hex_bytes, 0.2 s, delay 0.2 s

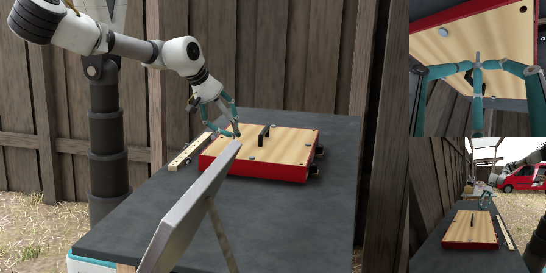R 87 401 1344, 49 81 33, -41 -11 90, 10, tips 0 -16 200, 13 7 199, -2 1 198. Base. Camera 521, 0 30 96, 100 0 0

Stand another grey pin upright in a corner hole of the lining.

8FE7E37A27A8782855FFF800800800800800800800800800801804801
